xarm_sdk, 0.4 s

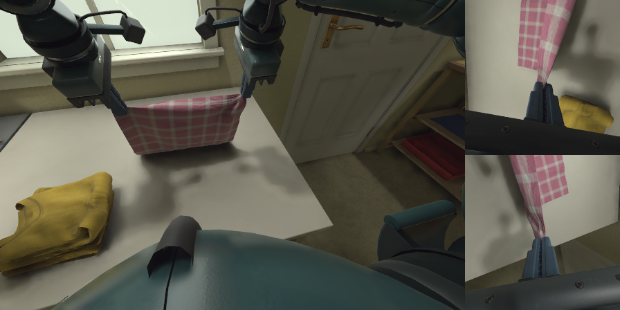R 460 -138 1024, 33 1 -94, 94 1 33, 1. L 457 128 1025, 33 -1 -95, -95 0 -33, 2. Base. Head -14 48. Camera 105 -19 1228, 64 -16 -75, -24 -97 0
right.set_servo_cartesian([460.2, -138.0, 1024.0, 160.5, -0.2, 90.9])
right.set_gripper_position(11)
left.set_servo_cartesian([457.2, 127.8, 1025.1, -161.0, -0.4, -89.9])
left.set_gripper_position(18)
base.move(0.0, 0.0, 0.0)
head.move(-13.8, 48.5)

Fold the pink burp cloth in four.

right.set_servo_cartesian([406.4, -137.5, 999.2, 166.5, 0.2, 90.9])
right.set_gripper_position(0)
left.set_servo_cartesian([403.7, 127.0, 1001.1, -167.0, -0.4, -89.4])
left.set_gripper_position(0)
base.move(-0.1, 0.0, 0.0)
